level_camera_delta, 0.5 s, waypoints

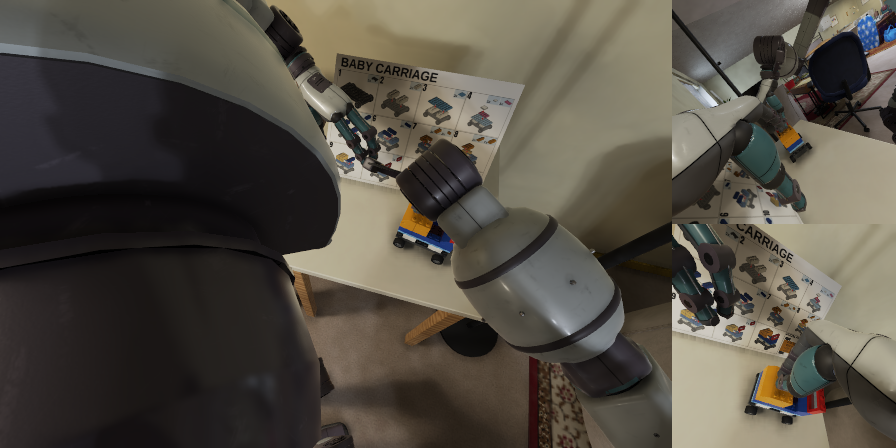R 182 545 346, 0 100 0, 58 0 82, 0, tips 21 48 154, 25 65 155, 9 54 89. L 15 504 455, 30 92 -26, -69 40 60, 119, tips 21 14 152, 30 -130 153, 6 -130 155. Base. Head 67 62. Camera 1444, 0 88 48, 100 0 0

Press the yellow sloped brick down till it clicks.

R498512500500510499501t500505499i501498499m500499501 L501500501500500500500t500500500i500500500m500501501 B500500500
